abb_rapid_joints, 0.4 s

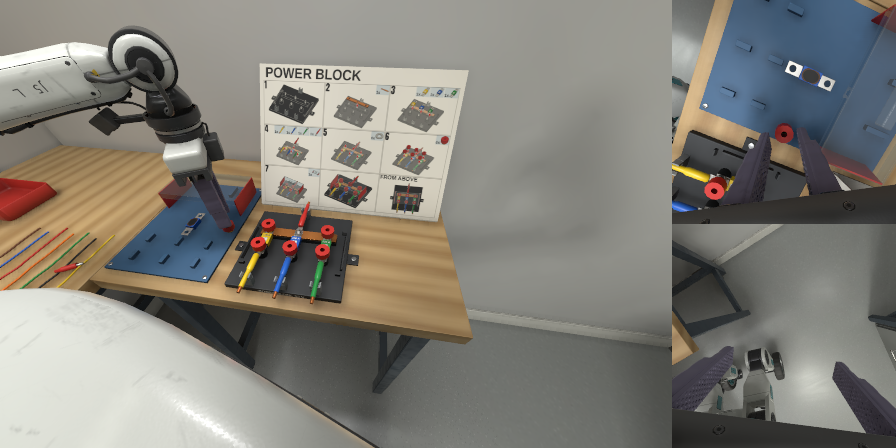R joints 143 68 -106 113 -59 112 -110, 331 -328 185, 0 0 -100, -36 -93 0, 128. L joints -29 100 42 119 -76 97 -6, 347 386 52, 0 0 -100, 67 74 -1, 34. Torso joints 274. Base. Camera 143 34 365, 63 30 -71, 43 -90 0
T_ROB_R: MoveAbsJ [142.6,68.0,-106.4,112.9,-58.7,112.0,-110.3], vmax, fine, tool0;
T_ROB_R: g_MoveTo 128.0;
T_ROB_L: MoveAbsJ [-28.9,99.7,42.2,119.0,-75.9,97.0,-6.3], vmax, fine, tool0;
T_ROB_L: g_MoveTo 34.0;
Set_torso [274.3];
Set_base [0.0,0.0,0.0];

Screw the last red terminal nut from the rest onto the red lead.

T_ROB_R: MoveAbsJ [142.6,67.9,-106.4,112.9,-58.7,112.0,-110.3], vmax, fine, tool0;
T_ROB_L: MoveAbsJ [-29.3,99.5,41.8,119.3,-76.6,96.3,-6.6], vmax, fine, tool0;
Set_base [-0.2,0.0,0.0];
